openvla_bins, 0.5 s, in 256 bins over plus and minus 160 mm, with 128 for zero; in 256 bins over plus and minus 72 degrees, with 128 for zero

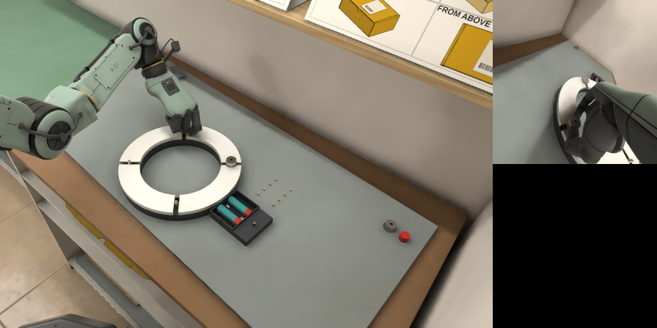R -169 -91 1050, -5 69 72, 70 54 -47, 9, tips 22 36 129, 24 74 131, 8 54 76, -13 51 67. Base. Camera 1510, 5 -69 -72

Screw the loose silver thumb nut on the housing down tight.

129 128 128 129 111 110 27 127 121 130 127 136 131 128 127 128 128 127 129 128 128 128
